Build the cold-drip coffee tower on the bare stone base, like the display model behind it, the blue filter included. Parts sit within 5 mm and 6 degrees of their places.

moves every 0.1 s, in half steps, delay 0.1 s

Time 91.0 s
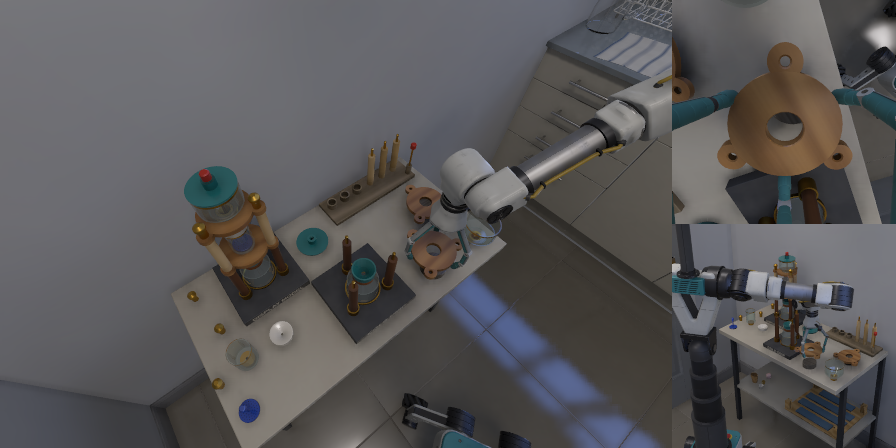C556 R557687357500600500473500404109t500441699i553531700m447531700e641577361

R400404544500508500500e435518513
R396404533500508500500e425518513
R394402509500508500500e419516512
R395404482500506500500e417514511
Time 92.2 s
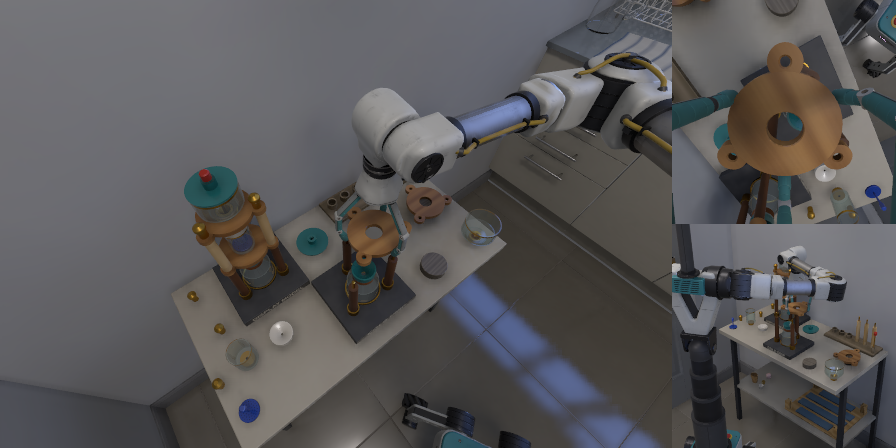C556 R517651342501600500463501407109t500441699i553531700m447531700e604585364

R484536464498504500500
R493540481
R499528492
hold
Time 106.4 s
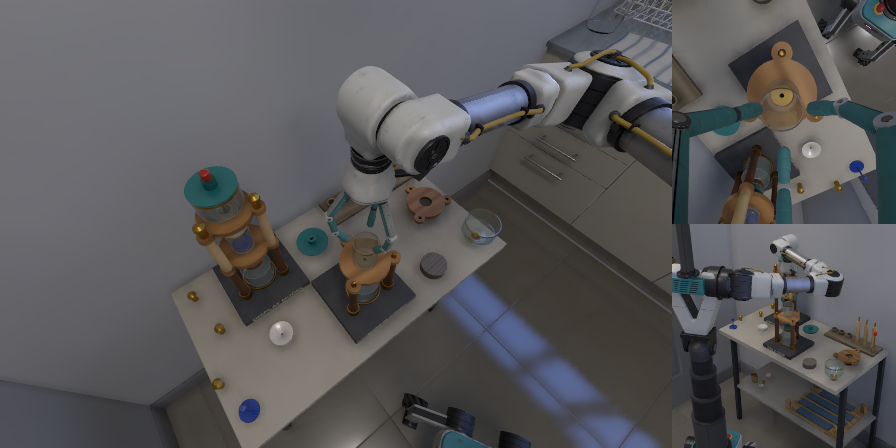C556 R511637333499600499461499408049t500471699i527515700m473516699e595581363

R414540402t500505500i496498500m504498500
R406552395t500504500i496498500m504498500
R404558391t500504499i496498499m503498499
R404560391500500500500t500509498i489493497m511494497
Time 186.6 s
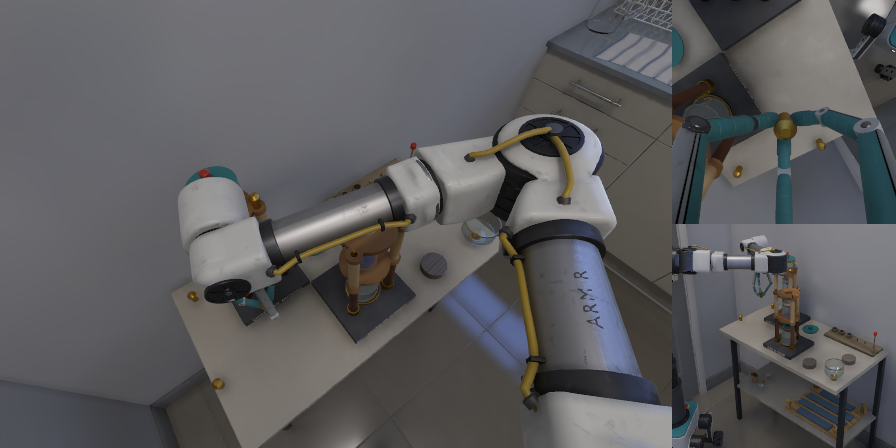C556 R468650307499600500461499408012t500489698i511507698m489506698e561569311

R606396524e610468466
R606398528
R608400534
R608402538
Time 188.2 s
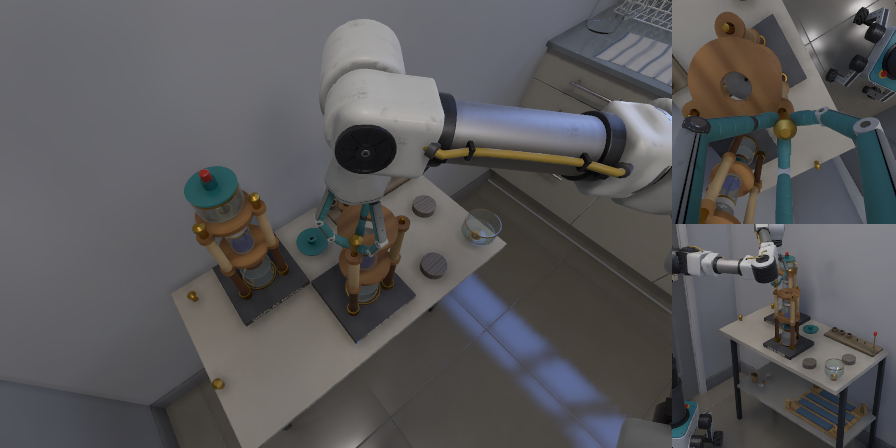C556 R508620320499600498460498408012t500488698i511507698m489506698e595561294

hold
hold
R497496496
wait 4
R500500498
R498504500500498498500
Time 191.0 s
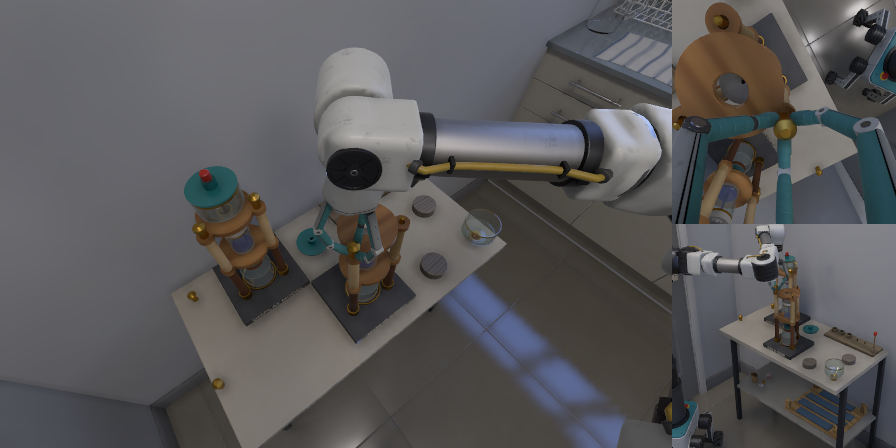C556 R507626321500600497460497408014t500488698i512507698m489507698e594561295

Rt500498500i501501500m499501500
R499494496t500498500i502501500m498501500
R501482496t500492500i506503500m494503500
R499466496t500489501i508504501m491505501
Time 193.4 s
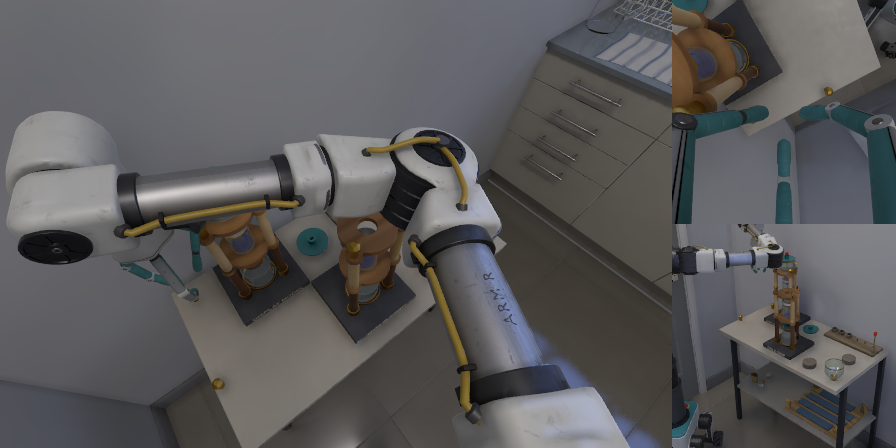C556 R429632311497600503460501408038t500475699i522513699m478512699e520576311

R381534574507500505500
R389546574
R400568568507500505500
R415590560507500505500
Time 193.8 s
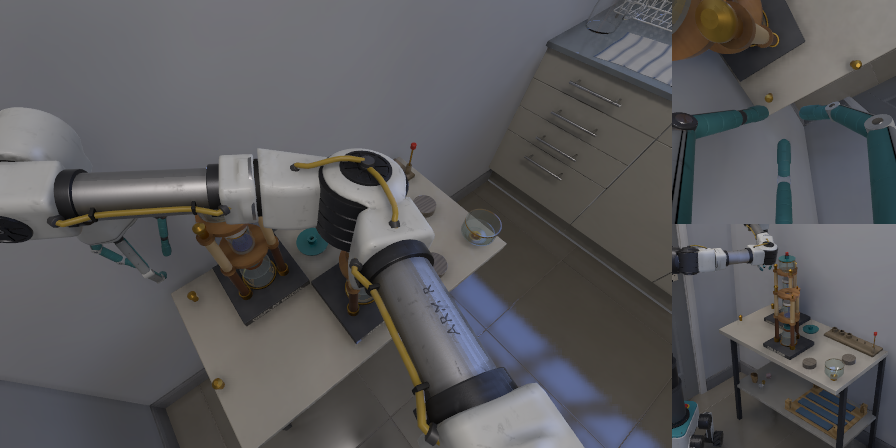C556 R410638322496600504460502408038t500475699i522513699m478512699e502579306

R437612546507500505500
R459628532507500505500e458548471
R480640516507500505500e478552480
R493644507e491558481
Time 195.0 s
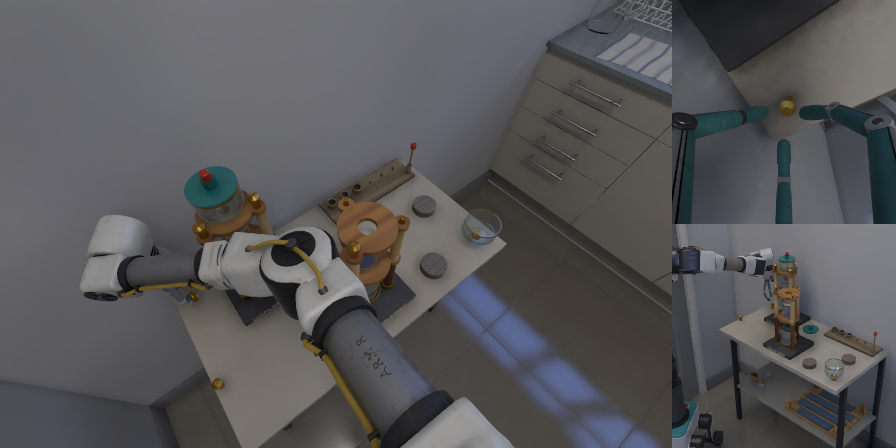C556 R399695331492599511460507409038t500475699i522513699m478512699e491601295

hold
hold
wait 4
R504494497
hold
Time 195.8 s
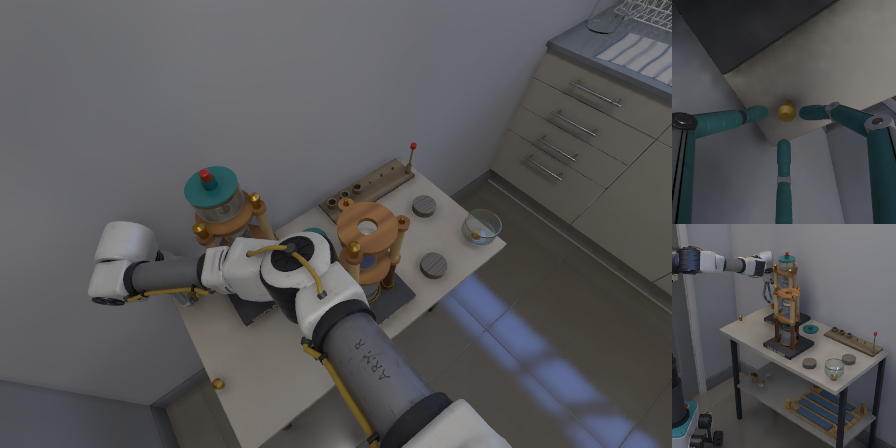C556 R399697331492599511460507409038t500475699i522513699m478512699e491601295

hold
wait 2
R501506496
R500518498
R499538496
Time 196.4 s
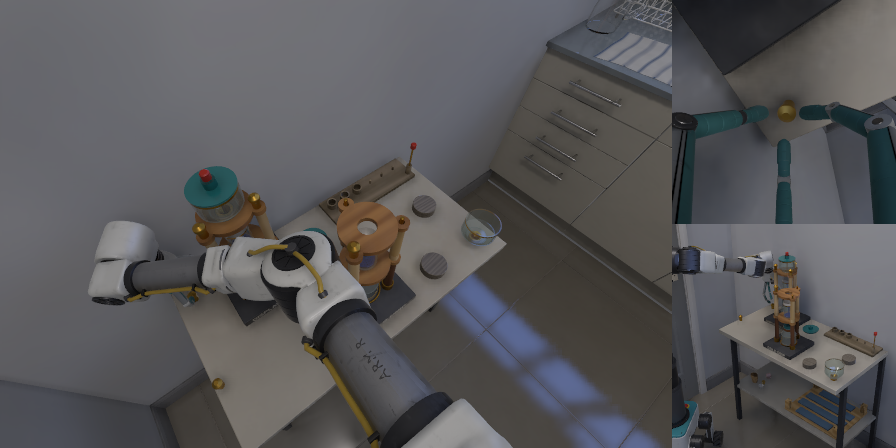C556 R399697331492599511460507409038t500475699i522513699m478512699e491602294

R500550498t500503500i498498500m502499500
R502550498t500508500i493496500m507496500
R502540498t500512500i490494500m510494500
R504522497t500503499i496498499m504498499
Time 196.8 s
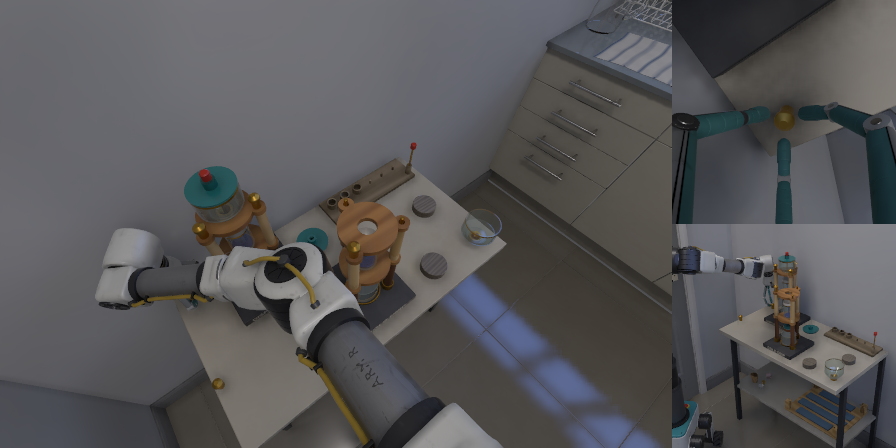C556 R399705331492599511460507409028t500480699i518510699m482510699e488605291

R504510497t500508497i490494496m511494496
Rt500512495i484490493m516491493
R504498497t500517495i480488492m520488492
Rt500514496m517490493
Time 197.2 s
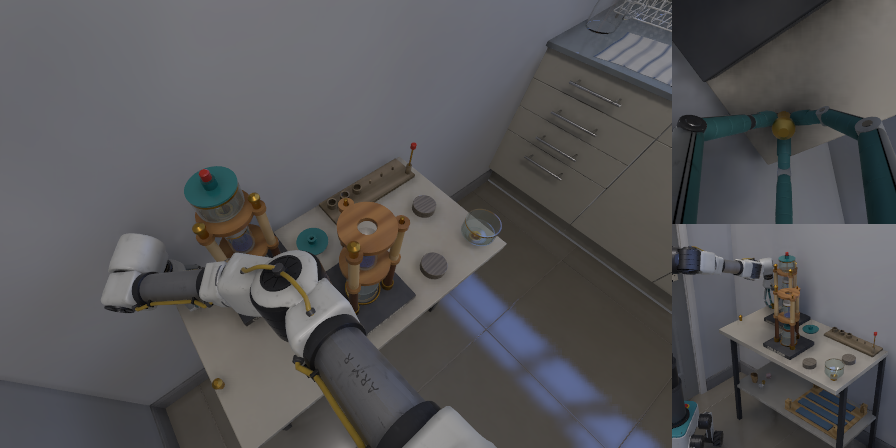C556 R399707331492599511460507409013t500487698i511506698m489506698e487606290

Ri482490493
hold
Rm517490493
hold
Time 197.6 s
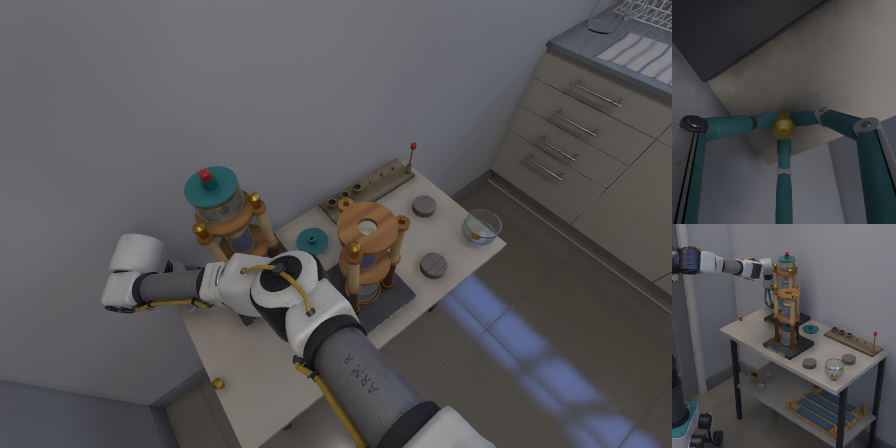C556 R399707331492599511460507409012t500487698i511507698m489506698e487606290

hold
R502482498
R502464498
R502430498
R501398496498498500500
R504370497e521446537
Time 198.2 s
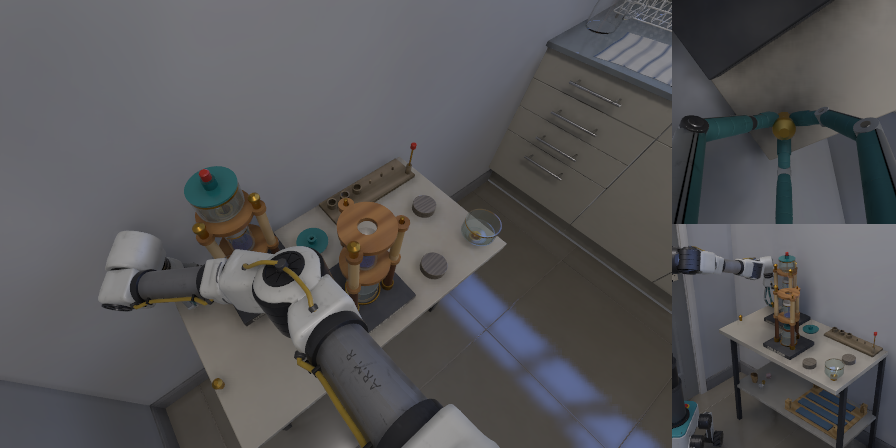C556 R399702331492599511460507409012t500487698i511507698m490506698e490603293

R504354497498500498500e516436534
R504346497498500498500
R503344495
R501344496496500499500
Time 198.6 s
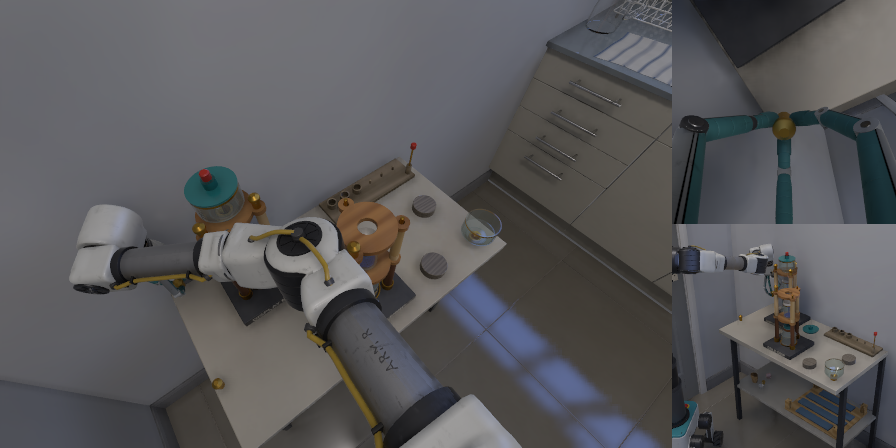C556 R399680331492599510461506408012t500487698i511507698m490506698e494593299

R502342498
R502342498
R504342497498500498500e487440506
R507344495497500496500e486436502
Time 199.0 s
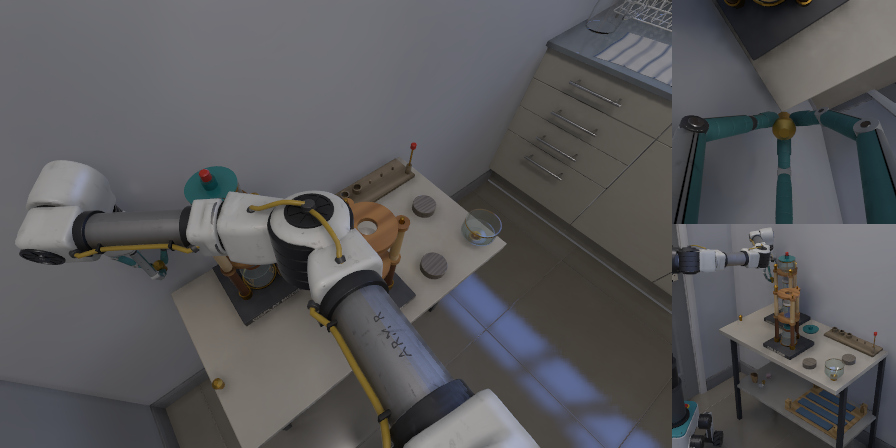C556 R399656331492599509460505408012t500487698i511507698m490506698e494584302

R513344494e492434503
R530352487498500498500
R551360481496500499500
R582384471
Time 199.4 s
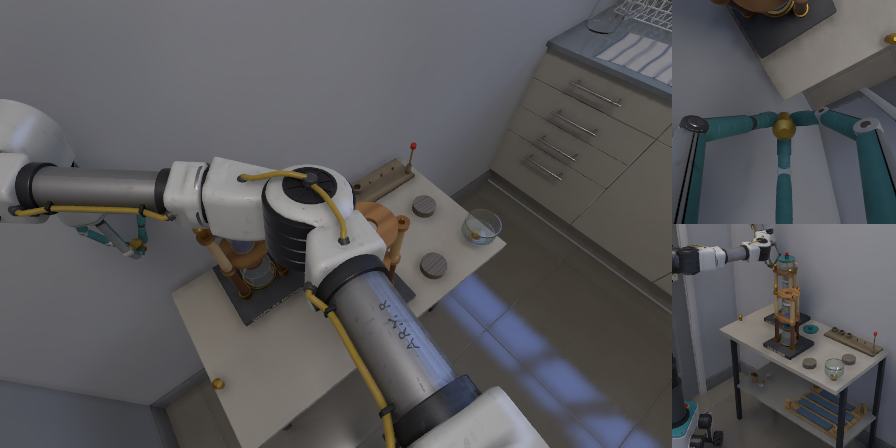C556 R401633330493599507460504408012t500487698i511507698m490506698e496575304

R607408463495500497500
R628440455
R640464451
R646480452495500497500
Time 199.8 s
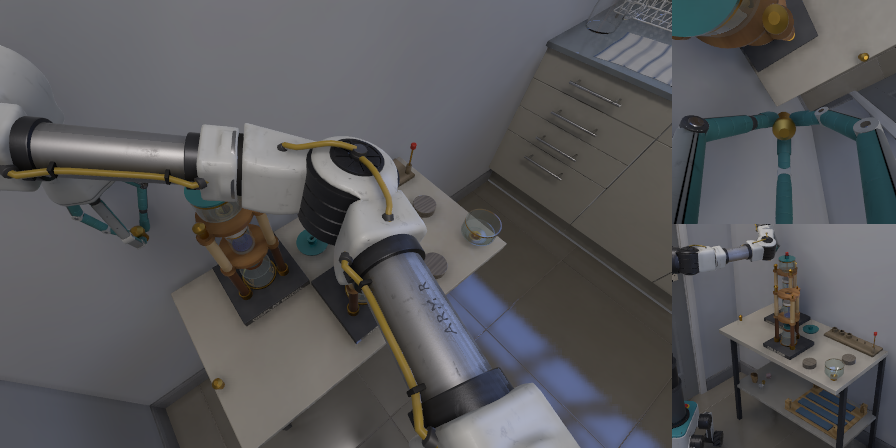C556 R417619325494600506461503408012t500487698i511507698m490506698e512572310

R649486457
R651490469
R651490481495500497500
R652490497
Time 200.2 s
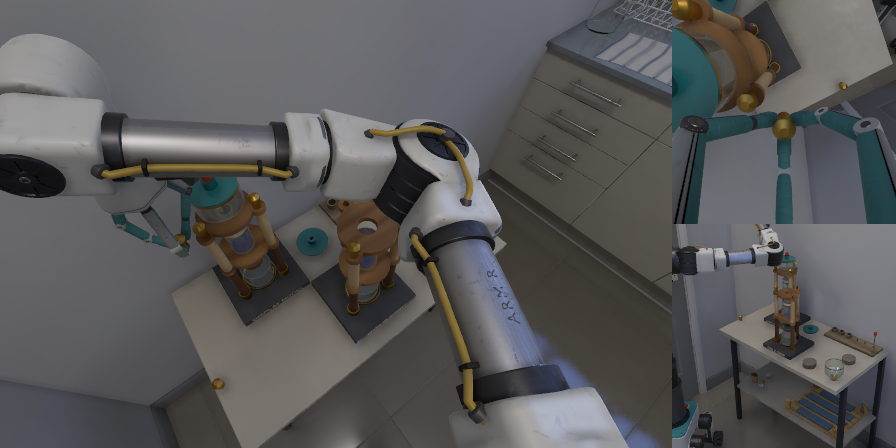C556 R440617319494600505460502408012t500487698i511507698m490506698e535571313

R650490512495500497500
R648490531
R644490546495500497500m517491494
R637488561
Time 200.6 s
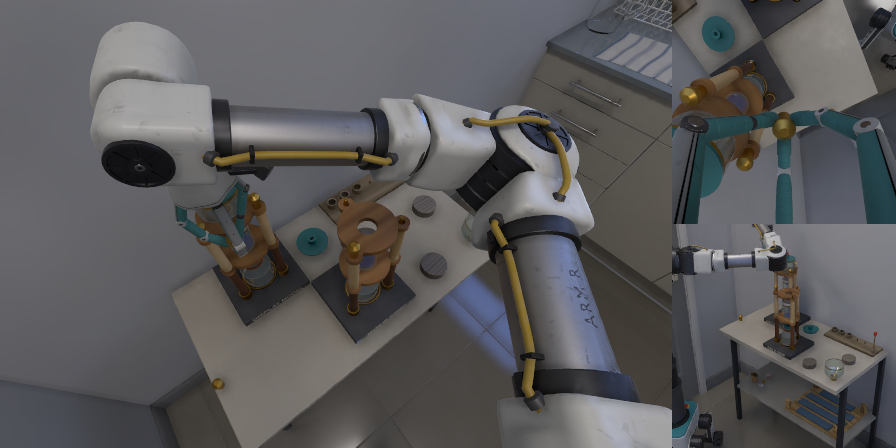C556 R463616321496600503461501408012t500487698i511507698m490506698e558567311

R629488575e609484471
R624488584498500498500
R622490590498500498500
R618490591497500496500
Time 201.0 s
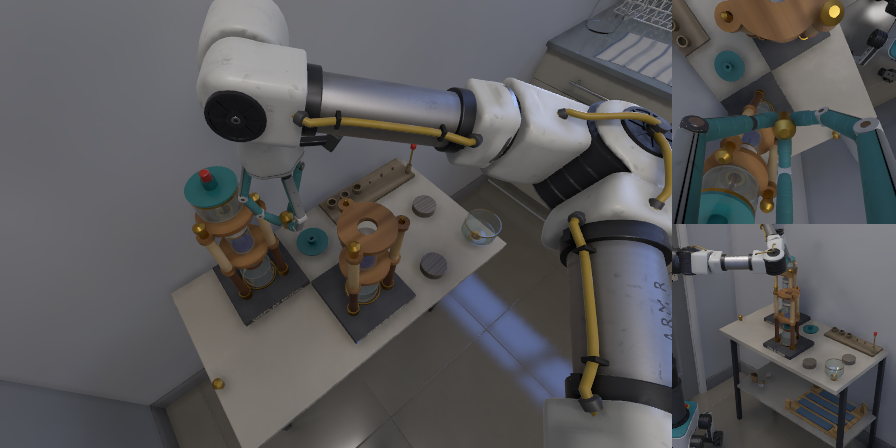C556 R483615333496600501460499408012t500488698i511507698m490507698e574564306

R611492588
R592500573
R571510555500500498500
R544524533
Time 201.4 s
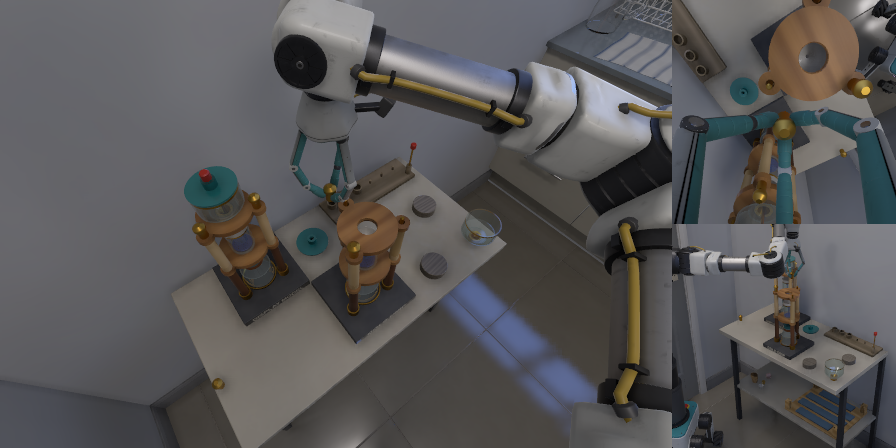C556 R500615346497600499461498408012t500488698i511507698m490507698e582563303

R523530514e513502494
R509526505e508508497
hold
hold
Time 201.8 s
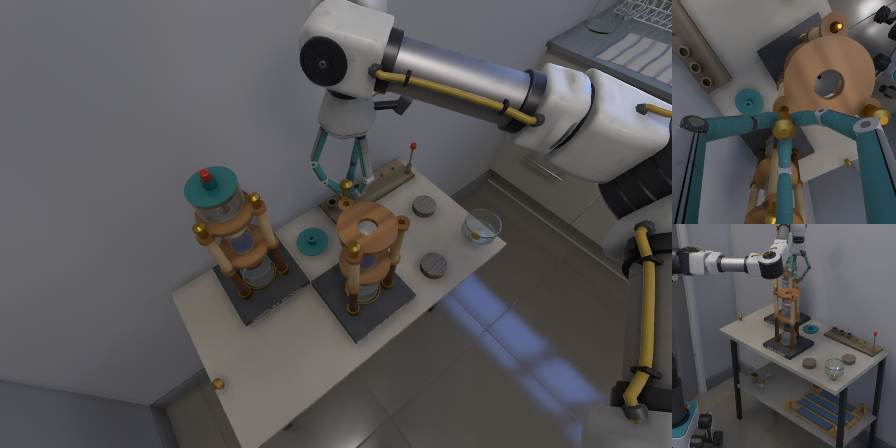C556 R504619349498600499461498408012t500488698i511507698m490507698e584563302

hold
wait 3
R499496496
R497498496i481489492m518490492
hold
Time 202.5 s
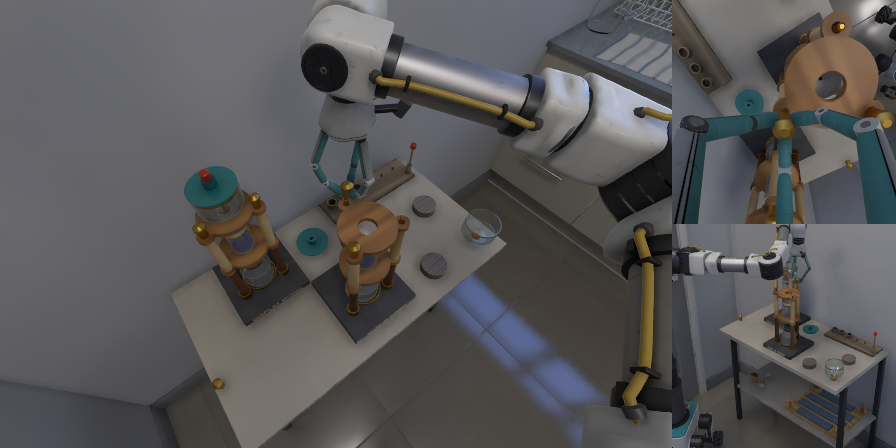C556 R504620349498600499461499408012t500488698i511507698m490507698e583563302

R499498496
hold
hold
R501498496498500502500
R501504496
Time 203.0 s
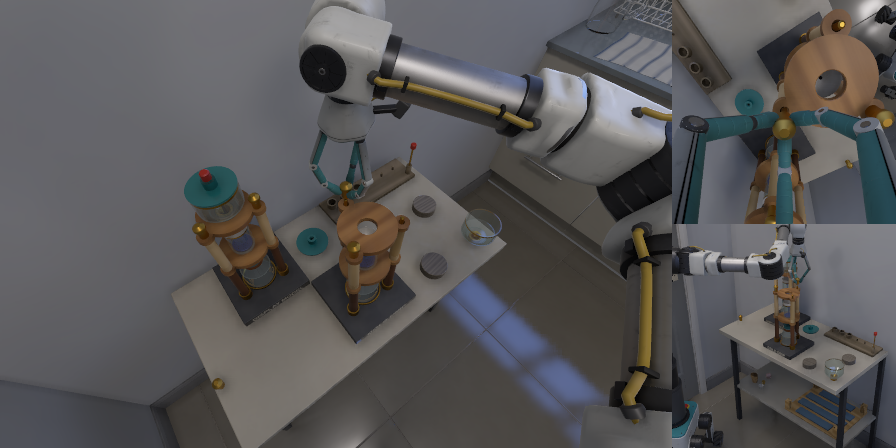C556 R504620349498600499461498408012t500488698i511507698m490507698e583563302

R503508495
R503510495498500502500
R501510496498500502500
R502510498
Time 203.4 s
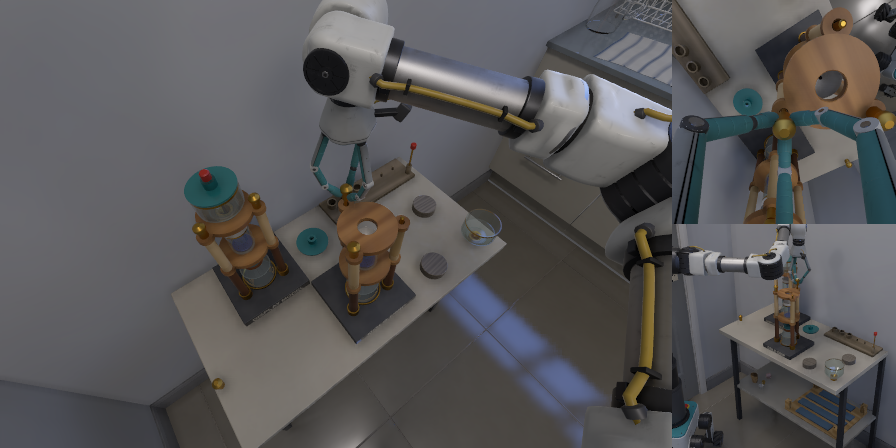C556 R504622349496600498461497408012t500488698i511507698m490507698e584563301

R500512498
R502512498
R501512496
R501510496
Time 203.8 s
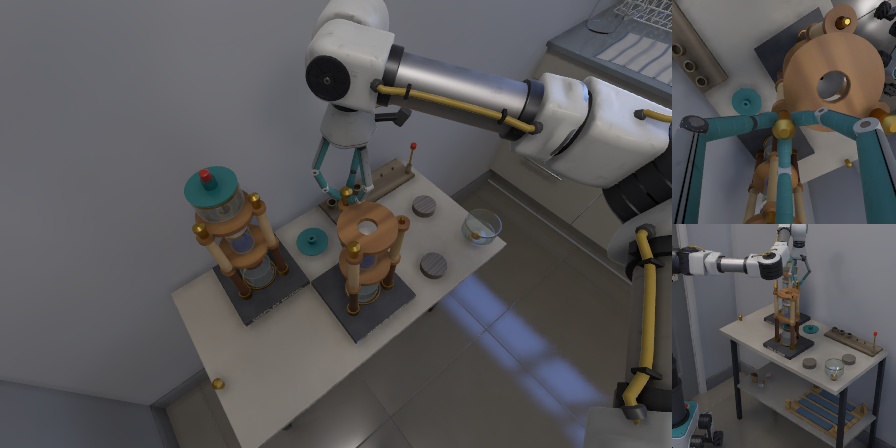C556 R504624349496600498461496408012t500488698i511507698m490507698e585563301

R499510496
R499508496
R499508496
R501506496
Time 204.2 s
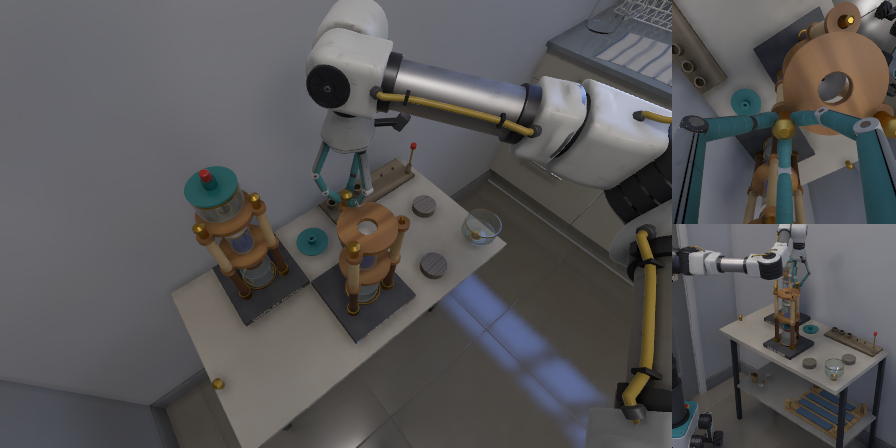C556 R504626349496600498461496408012t500488698i511507698m490507698e585563301

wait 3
R502498498t500508497i488493495m512493495
Rt500502499i497498499m503498499
R502496498t500499500i501500500m499500500
Rt500499500i501501500m499501500
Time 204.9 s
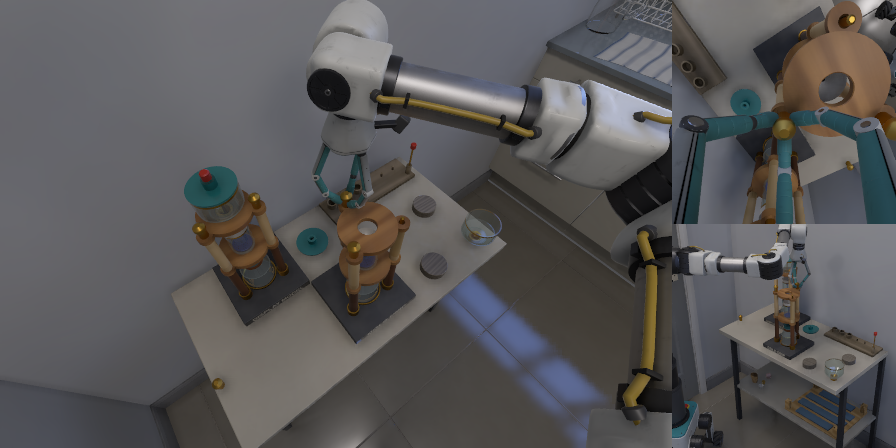C556 R504627349496600498461497408014t500487698i511507698m489507698e585563301

Rt500498500i502501500m499501500
R500494498t500498500i502501500m498501500
R500482498t500492500i506503500m493504500
R499464496t500491501i508504501m491505501
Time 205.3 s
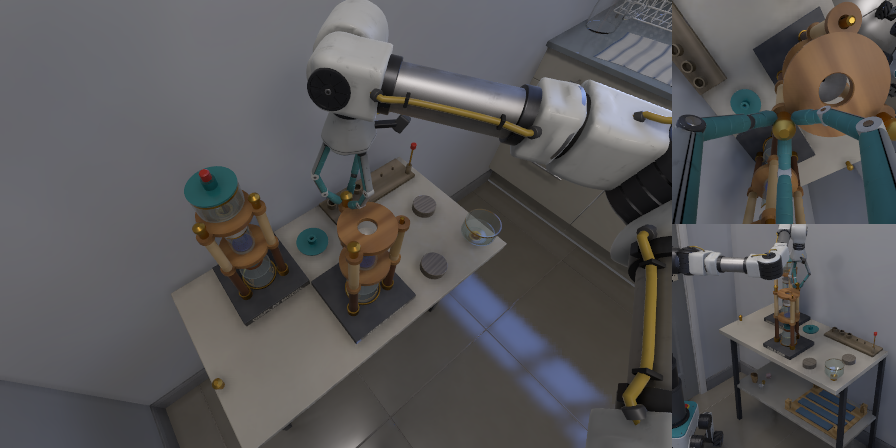C556 R504626349496600498461497408019t500484698i514508698m487508699e585563301

R499440496t500492501i507504501m492504501
R499422492t500497501i504502501m496501501
R489424486t500499501m499500500
R477442474
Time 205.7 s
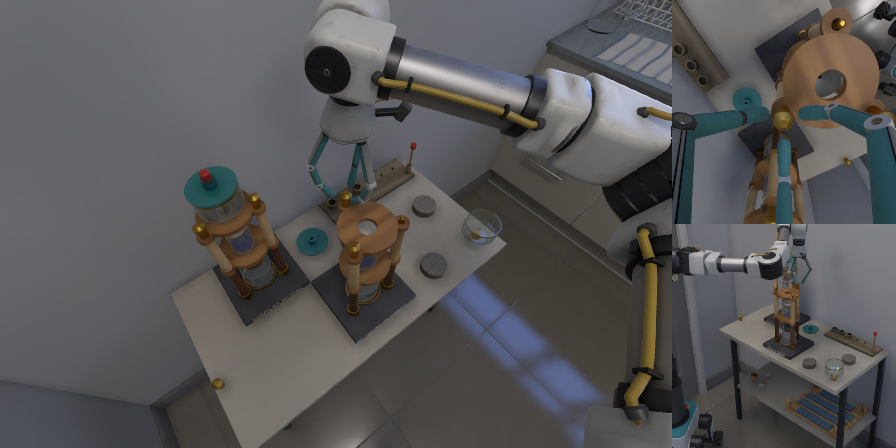C556 R504618349496600498461497408037t500475699i521512699m478512700e583563302

R460484456
R443524441500500498500
R428558427
R419578419
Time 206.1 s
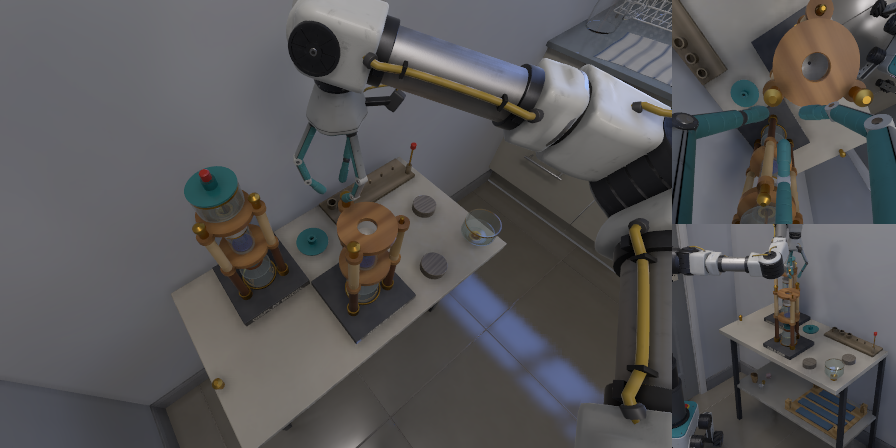C556 R497616343496600498461497408037t500475700i521512699m478512699e580563304

R414588414
R413592412502500500500
R413592412
R415594411
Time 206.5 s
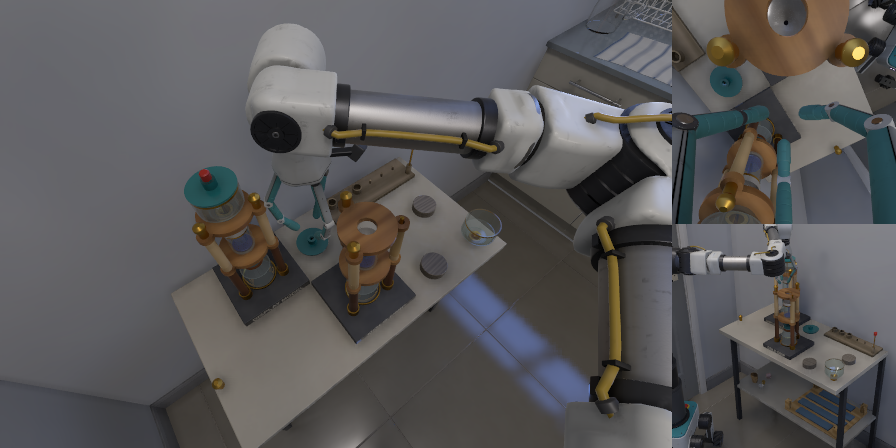C556 R484629330497600499460498408037t500475700i521512699m478512699e573564307

R413594412500500500500
R415594411
R413592412
R415592411500500500500
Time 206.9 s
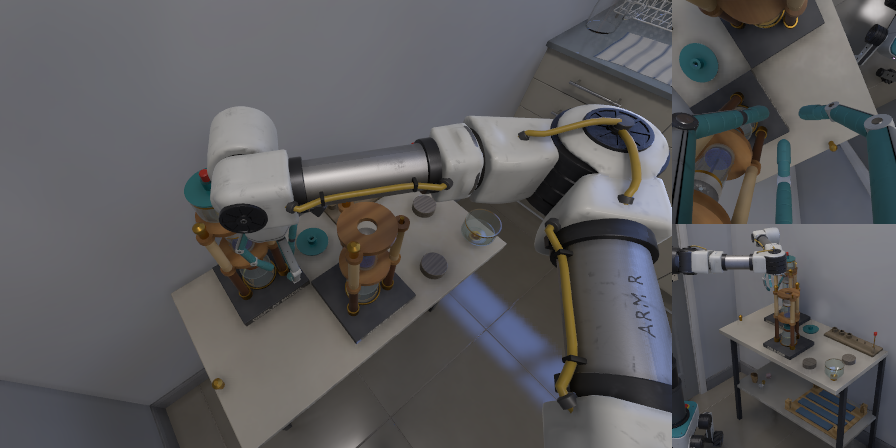C556 R470645317498600499460498408037t500475700i521512699m478512699e561568311

R413592412
R413594412
R413594412502500500500e396548506
R413592412e392548501
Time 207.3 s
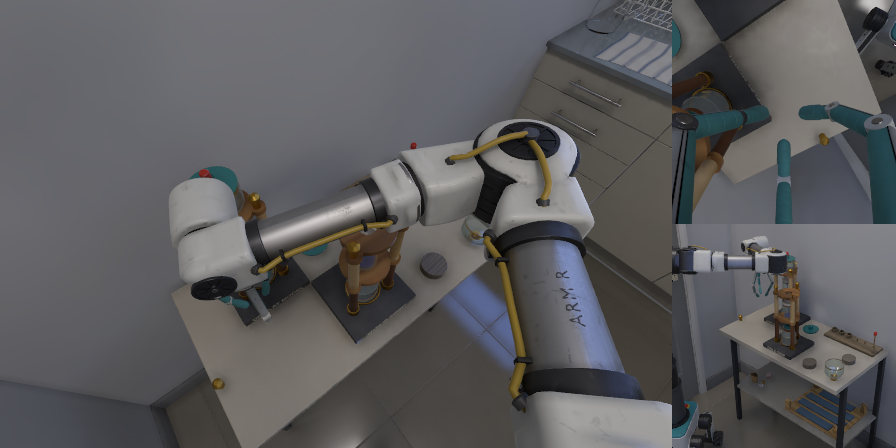C556 R456659304499600499460498408037t500475700i521512699m478512699e546576313

R415592411
R413592412500500500500
R416592413
R416594413
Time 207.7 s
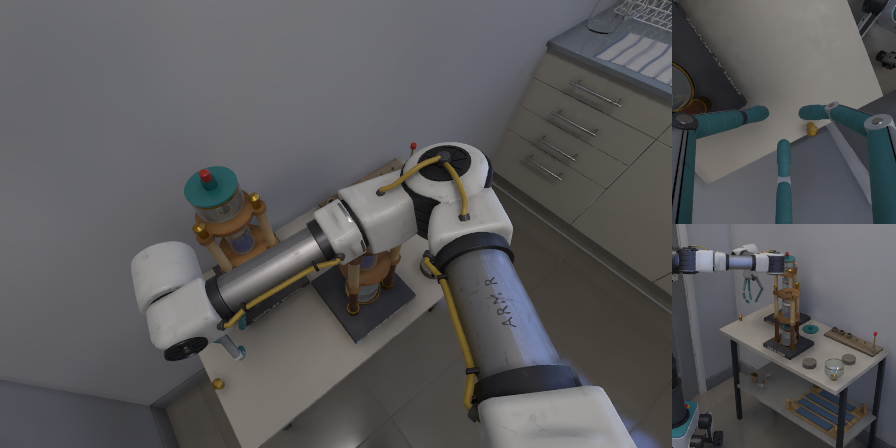C556 R442674291499600499460499408037t500475700i521512699m478512699e528584312

R425598422502500500500
R438598436
R460586456
R479566473e469530483
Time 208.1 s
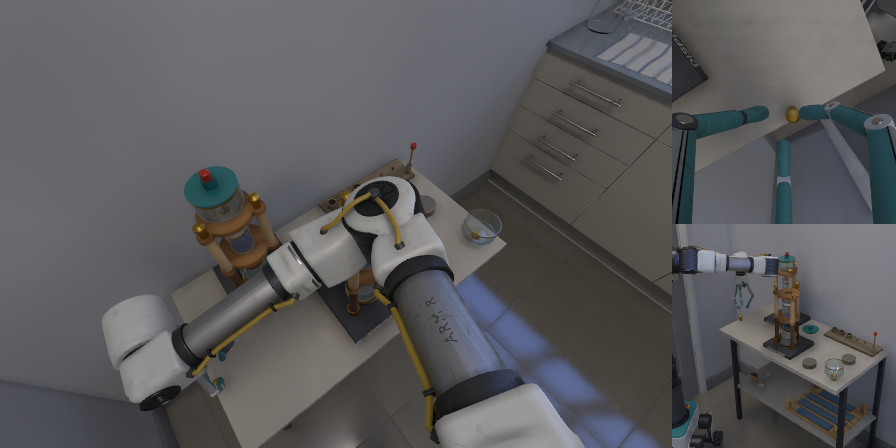C556 R430690280500600500460500408037t500475700i521512699m478512699e514594307

R494538487
hold
R500504498
hold
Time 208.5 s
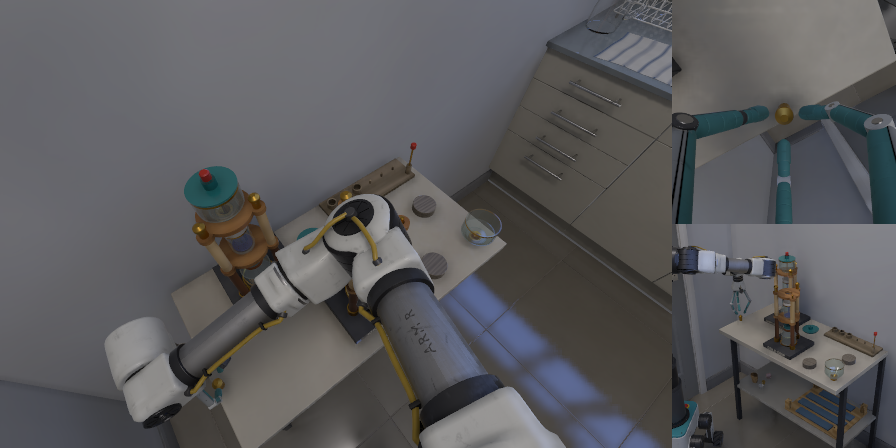C556 R429697278500600500460500408037t500475700i521512699m478512699e512596306

hold
R502498498
hold
hold
hold
R504498497
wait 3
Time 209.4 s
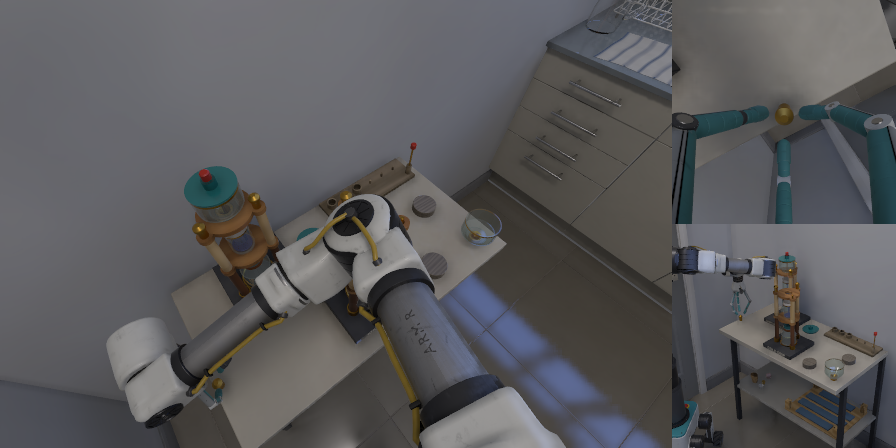C556 R429697278500600500460500408037t500475700i521512699m478512699e512596306

R500506498
R498518498500498500500
R497536496
R499548496t500503500i498499500m502499500
R501550496t500509500i493496500m507496500
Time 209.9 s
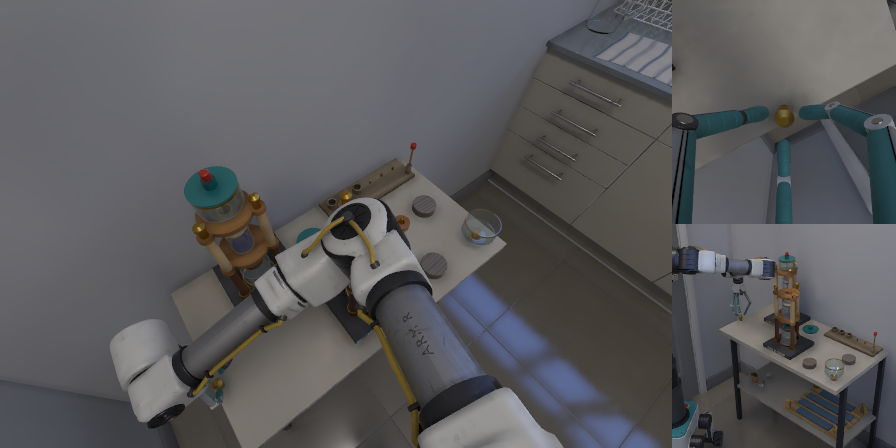C556 R428702278500600500461500408036t500476700i521512699m479512699e511598305

R502542498500500500500t500511500i490494500m510494500
Rt500503499i496498499m504498499
R502512498t500507498i491495497m510495497
Rt500514495i483490493m518490493
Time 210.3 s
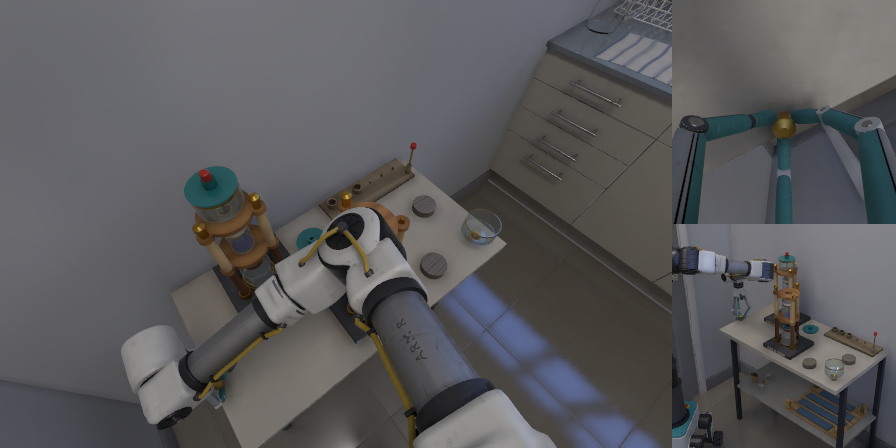C556 R428707278500600500461500408018t500484699i513508698m487508698e510600304

Rt500518494i480488492m520488492
Rt500515495
hold
Ri481490493
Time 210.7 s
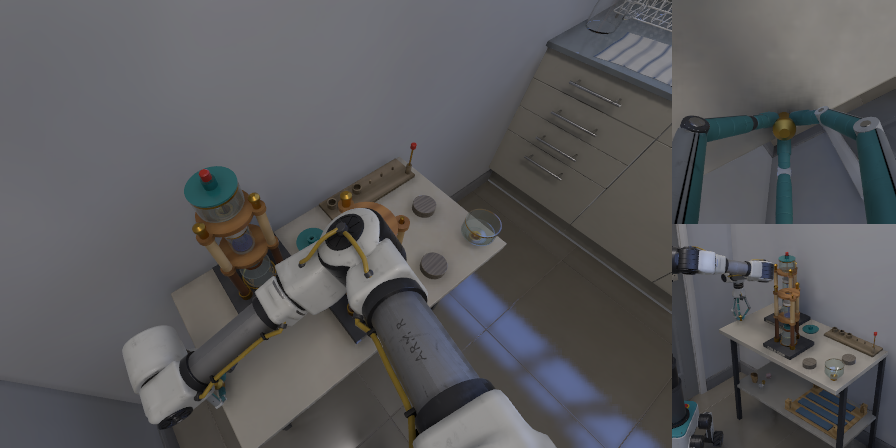C556 R428707278500600500461500408012t500488698i511506698m489506698e510601304

hold
hold
R502484498
R502466500
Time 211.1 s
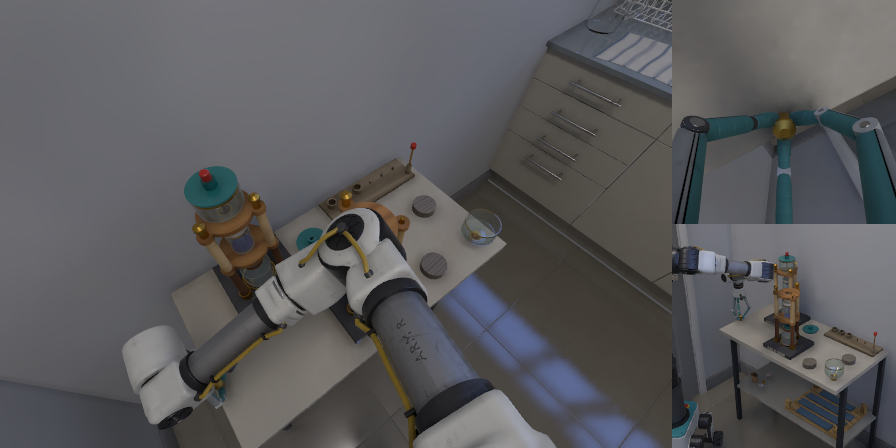C556 R428707278500600500461500408012t500488698i511506698m489507698e510600304

R505430503
R512400510
R524376522
R535366538
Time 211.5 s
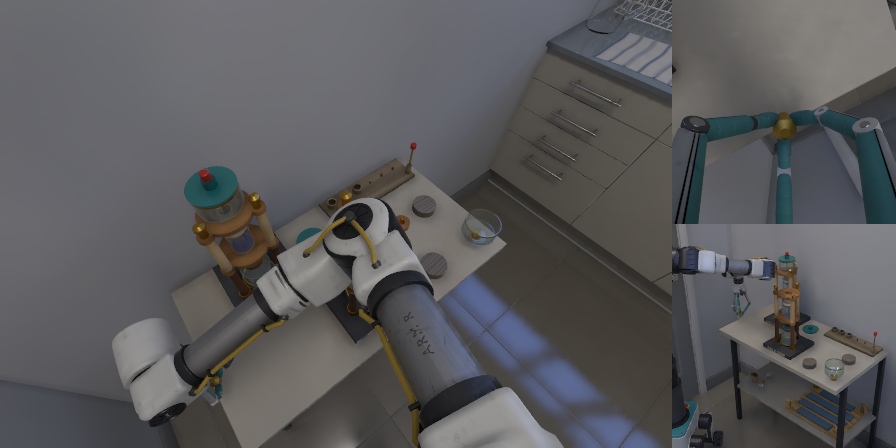C556 R429695279500600500461500408012t500488698i511506698m489507698e513595306

R553372556
R563382570
R575392580
R580400585
